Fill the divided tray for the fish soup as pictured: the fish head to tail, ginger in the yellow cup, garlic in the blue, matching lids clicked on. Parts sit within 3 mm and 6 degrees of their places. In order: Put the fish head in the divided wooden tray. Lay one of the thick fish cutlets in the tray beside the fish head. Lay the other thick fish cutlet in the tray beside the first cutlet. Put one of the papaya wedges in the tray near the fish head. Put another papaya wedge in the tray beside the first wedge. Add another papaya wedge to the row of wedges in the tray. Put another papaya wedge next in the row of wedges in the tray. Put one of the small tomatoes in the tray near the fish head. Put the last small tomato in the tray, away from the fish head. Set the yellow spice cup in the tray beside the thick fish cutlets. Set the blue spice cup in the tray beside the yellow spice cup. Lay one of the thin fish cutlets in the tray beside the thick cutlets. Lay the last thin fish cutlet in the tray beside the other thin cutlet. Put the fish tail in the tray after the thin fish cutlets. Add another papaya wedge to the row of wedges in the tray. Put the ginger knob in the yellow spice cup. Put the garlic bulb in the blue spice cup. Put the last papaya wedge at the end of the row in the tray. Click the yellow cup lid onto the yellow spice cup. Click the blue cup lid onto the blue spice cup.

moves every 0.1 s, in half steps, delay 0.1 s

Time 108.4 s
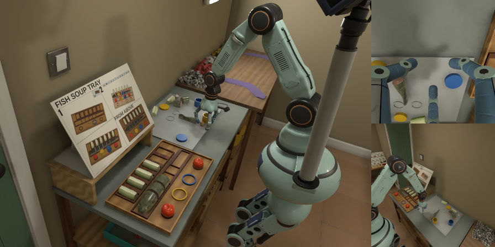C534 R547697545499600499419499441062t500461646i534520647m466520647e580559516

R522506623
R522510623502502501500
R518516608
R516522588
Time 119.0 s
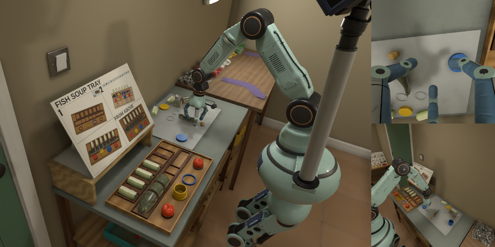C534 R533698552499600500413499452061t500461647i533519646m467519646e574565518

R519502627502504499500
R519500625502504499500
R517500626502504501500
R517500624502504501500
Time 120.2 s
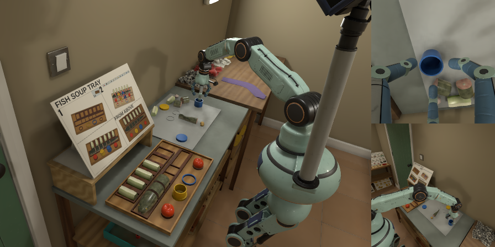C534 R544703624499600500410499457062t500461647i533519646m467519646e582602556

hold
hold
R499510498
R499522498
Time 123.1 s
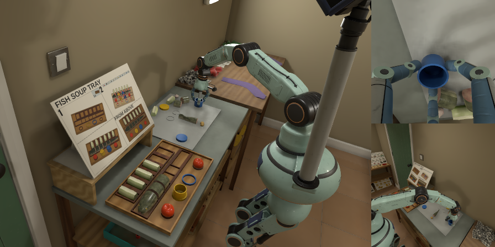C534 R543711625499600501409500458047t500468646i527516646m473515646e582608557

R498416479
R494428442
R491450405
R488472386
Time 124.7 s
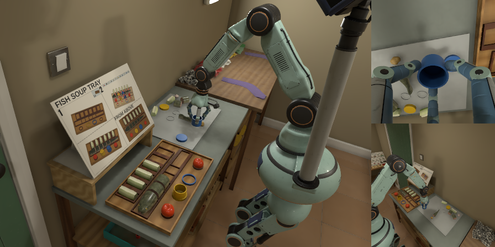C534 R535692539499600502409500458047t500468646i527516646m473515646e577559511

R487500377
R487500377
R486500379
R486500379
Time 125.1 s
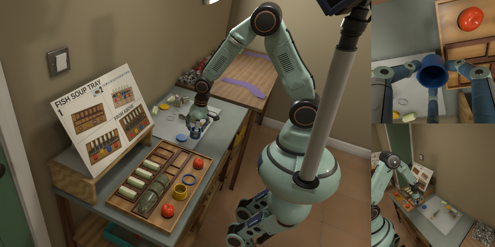C534 R532692512499600502409500458047t500468646i527516646m473515646e576555498

R486500379
R486502379
R487508377
R487518381
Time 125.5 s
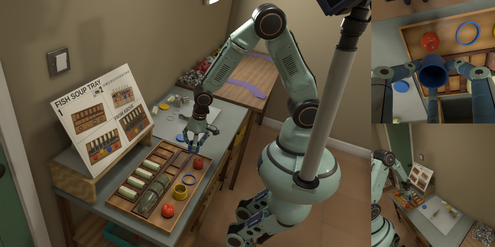C534 R529692486499600502409500458047t500468646i527516646m473515646e574555486

R488532392
R490554428
R495570467
R497560491
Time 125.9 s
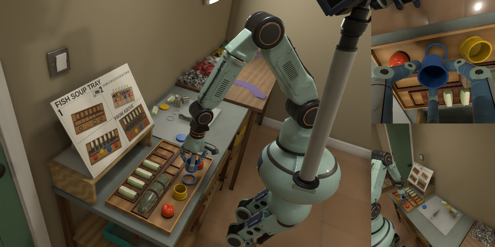C534 R527697465499600502409500458047t500468646i527516646m473515646e567560474

R498540499
R499518502
hold
R502500501
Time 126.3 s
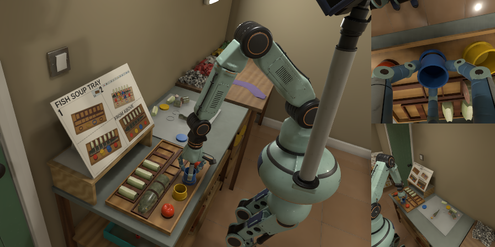C534 R526709463499600501409500458047t500468646i527516646m473515646e561567473

hold
R500502500
R500504500
R500508500
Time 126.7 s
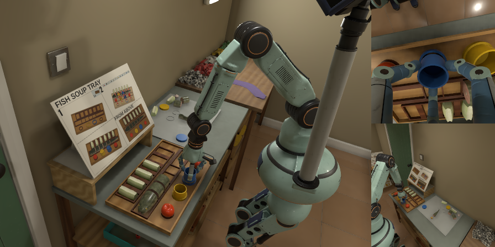C534 R527709463499600501409499458047t500468646i527516646m473515646e561567473

R500512500
R500512500500498500500
R500510500
R500510500
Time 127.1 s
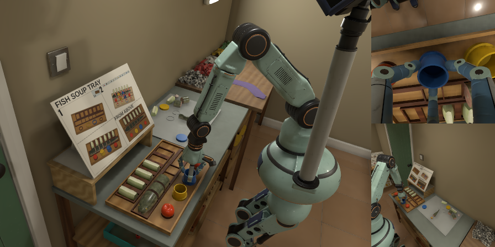C534 R527711463499600501410499457047t500468646i527516646m473515646e559569472

R500510500
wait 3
Rt500504499i495497498m505496498
Rt500501500i499500500m501500500
Rt500498500i502501500m498501500
Rt500496500i503502500m497502500
Ri503502500m497502500
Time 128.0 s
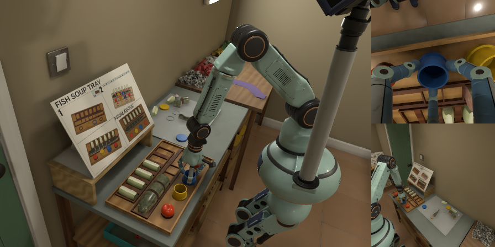C534 R527713463499600501410499457049t500467646i528516646m472516646e558570472

hold
Rt500499500i502501500m498501500
Rt500499500
Ri502501500
Rm499501500
Ri501501501m499501501
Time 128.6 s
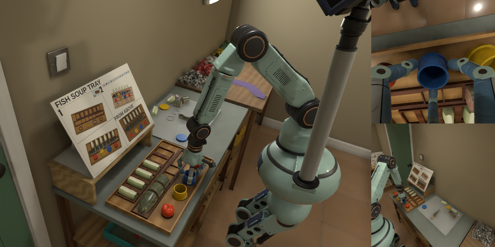C534 R527713463499600501410499457058t500463646i532519646m468518646e558570472

hold
Rt500499500
R500492500
R500478500
R502462501
R502444501
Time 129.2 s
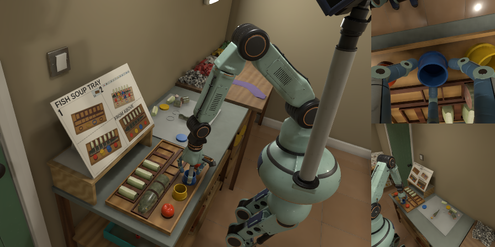C534 R527711462499600501410499457060t500462646i533519647m467519647e560568473

R500442500
R500454500
R500474500
hold
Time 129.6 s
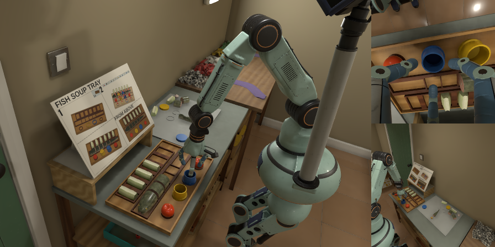C534 R527699463499600501410499457060t500462646i533519647m467519647e567560474

hold
hold
B500499500
B500495500
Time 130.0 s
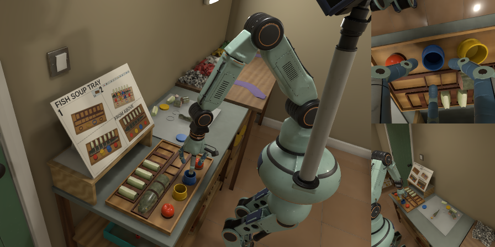C534 R527698463499600501410499457060t500462646i533519647m467519647e568560474

B500488500
B500481500
B499475500
B499471500
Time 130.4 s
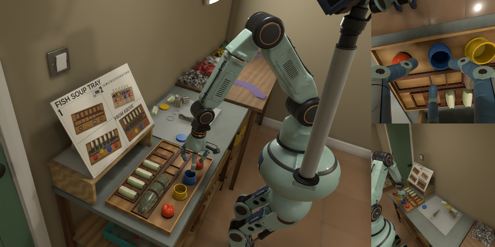C534 R529698468499600501410499457060t500462646i533519647m467519647e570560478

B500468500
B500467500
B500467500
B500468500
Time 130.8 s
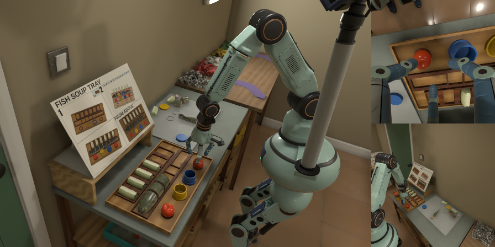C534 R535698481499600501410499457060t500462646i533519647m467519647e575560491

B500469501
B499473501
B499478500
B500484500
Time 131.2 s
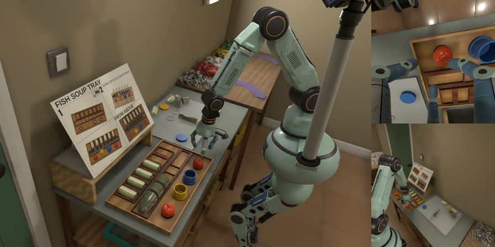C534 R541698493499600500410499457060t500462646i533519647m467519647e581560503

B500491500
hold
hold
hold
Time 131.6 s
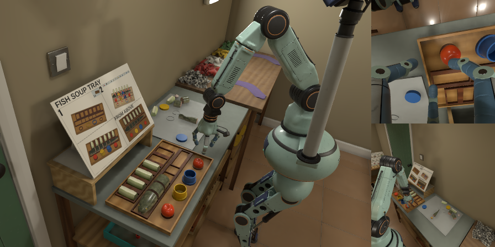C534 R542698495499600501410499457060t500462646i533519647m467519647e583560507

hold
hold
R497498516500502500500
R491496537500504500500
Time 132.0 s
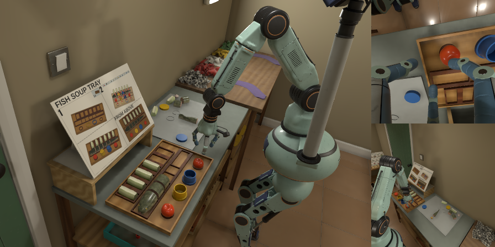C534 R542698496499600501410499457060t500462646i533519647m467519647e583560507

R484494568500508500500
R476496595500510500500
R472498615500514500500
R472500623500518500500
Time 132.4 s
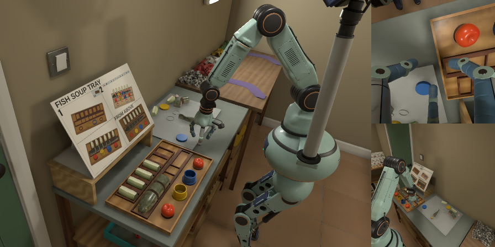C534 R538697512499600500407499463060t500462646i533519647m467519647e583560514

R471500625502520501500
R469500626502522501500
R469500626502524501500
R471500627502524499500
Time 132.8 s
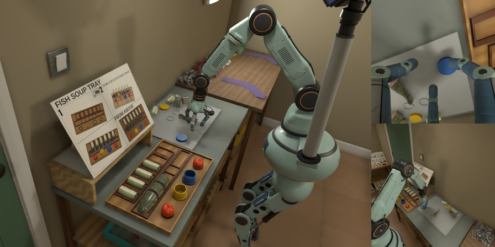C534 R531697540499600500402499478060t500462646i533519647m467519647e581563528

R471500627502524499500
R469500626502526501500
R469502624502524501500
R469502624502524501500
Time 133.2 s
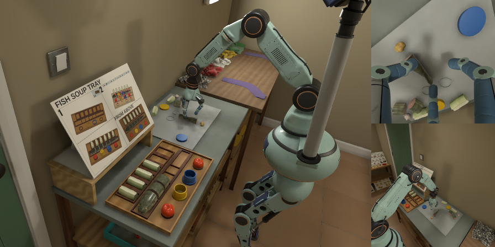C534 R524697568500600500400500497060t500462646i533519647m467519647e579570541

R469500624502524501500
R469500624502522501500
R470506622502518501500
R470514621501518502500
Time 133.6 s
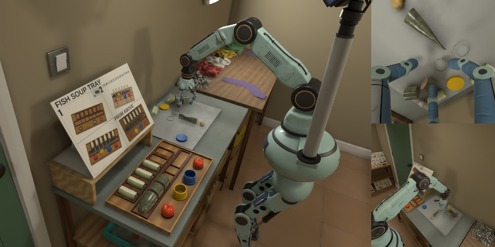C534 R518697595500600500401500514060t500462646i533519647m467519647e577581555

R475524605501514502500
R479534584502510501500
R486536546502506501500
R494532519
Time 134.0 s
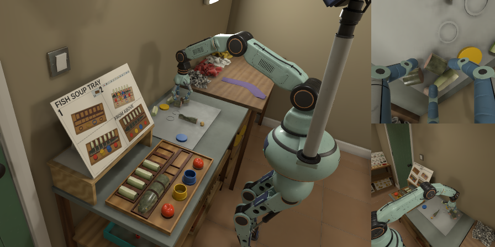C534 R513703616500600500403500523060t500462646i533519647m467519647e574600566

R497516503
hold
hold
hold
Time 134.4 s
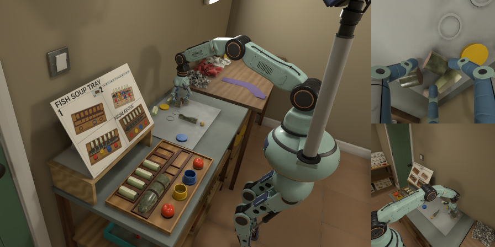C534 R512706617500600501403499524060t500462646i533519647m467519647e574605568

R501502498
hold
R500512500
R498524499
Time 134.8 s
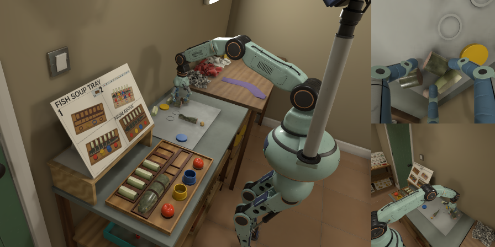C534 R512706617500600501403499524060t500462646i533519647m467519647e574605568

R499532498
R499532498
R500526500
R500516500
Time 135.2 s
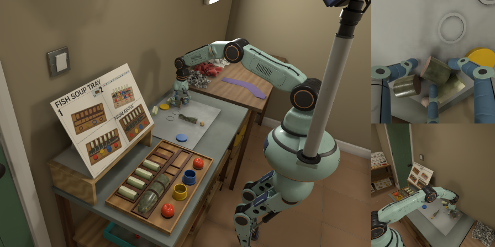C534 R512713617500600501403500524060t500462646i533519647m467519647e573609568

R502508501
R500504500
hold
hold
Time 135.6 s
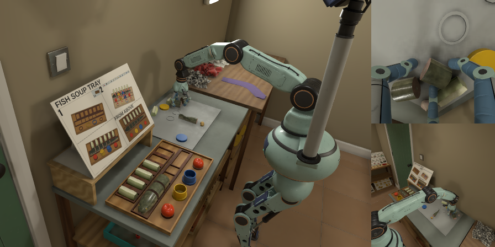C534 R512715617500600501403499524060t500462646i533519647m467519647e572611569

Rt500505501i494496500m506497500
Rt500511501i489493500m511494500
Rt500512500m511493499
Rt500513500i489493500m508495500
Rt500511500i497499499m503499499
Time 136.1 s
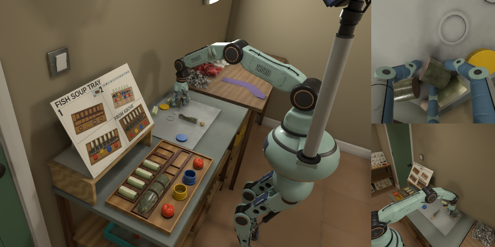C534 R512714617499600501403499524045t500471647i527515648m473515648e572611569

Rt500502499i493498497m507498498
Rt500504497i488495495m512494495
Rt500505495i485492493m515491493
Ri486493494m514493494
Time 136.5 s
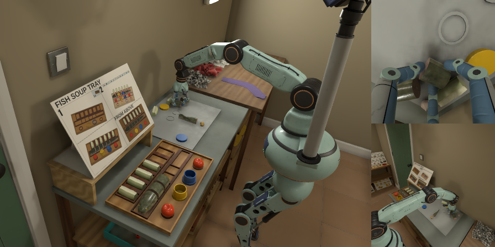C534 R512714617500600501403499524041t500475647i526514647m473514647e572611569

hold
Ri487495496m513495496
Rt500507498
hold
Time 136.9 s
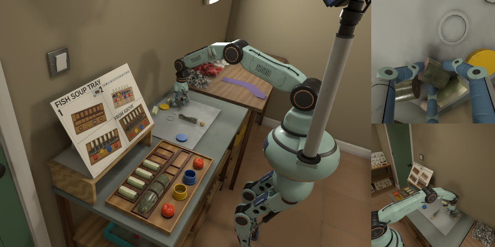C534 R512715617500600501403499524039t500475646i525513647m474513646e572611569

R500496500
R500482500
R501462498
R500434492500498500500
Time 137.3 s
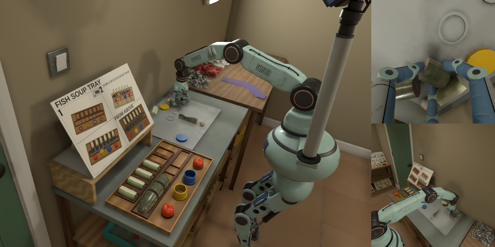C534 R512713617499600501403499524039t500475646i526513647m474513647e572610568

R498414479500494500500
R497426439498488499500
R494450400498480499500
R492474381501476498500i487494495m514495495
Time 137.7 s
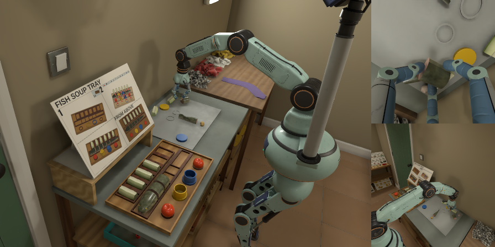C534 R512698610499600501402499519039t500475646i526513647m474513647e574595564

R493488377501472498500
R495496377498470499500
R493498375498468499500
R493498375498466499500
